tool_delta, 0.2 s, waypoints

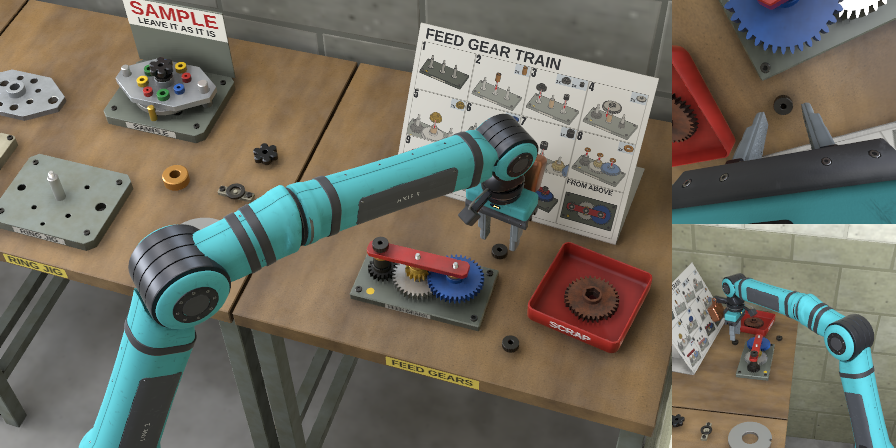R 160 1515 1213, 0 100 0, -86 0 52, 44. Camera 1565, -6 77 64, 100 8 0

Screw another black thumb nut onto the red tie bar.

R501499507500500500500
